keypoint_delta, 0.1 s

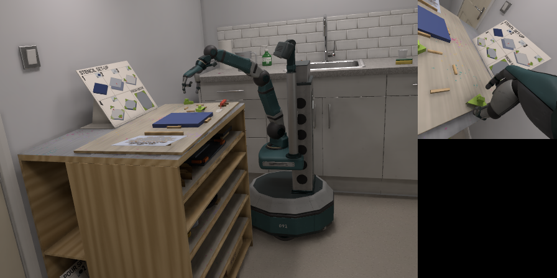R -124 296 1957, -12 99 -9, -92 -14 -36, 34, tips 15 12 124, 15 80 126, 6 44 74. Base. Camera 1227, -3 28 96, 100 9 0

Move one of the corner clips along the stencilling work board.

R495501493488499519502502515t500503500i500495500m500500501 B500500500
